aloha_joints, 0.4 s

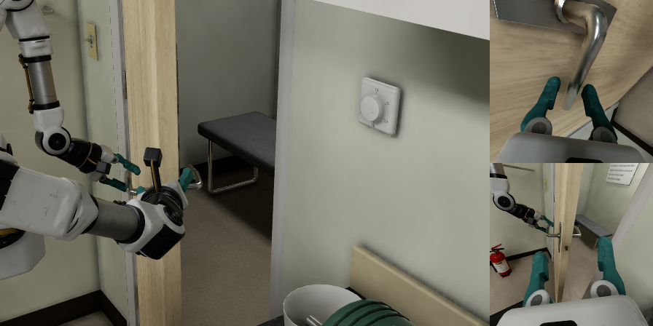R joints 109 68 65 136 31 44 23, 365 -198 1156, 52 85 -8, 80 -45 39, 72. L joints 18 40 18 141 -7 -51 -108, 445 138 1020, 79 -16 -59, -56 20 -80, 32. Torso joints 805. Camera -107 -1111 1639, 53 75 -40, 82 -57 2
[0.307, 0.692, 0.307, 2.468, -0.129, -0.895, -1.892, 0.44, 1.897, 1.184, 1.136, 2.374, 0.542, 0.763, 0.394, 1.00, 0.805]

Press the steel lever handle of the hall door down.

[0.372, 0.725, 0.323, 2.447, -0.240, -0.869, -1.795, 0.00, 1.898, 1.184, 1.136, 2.375, 0.543, 0.762, 0.394, 1.00, 0.804]
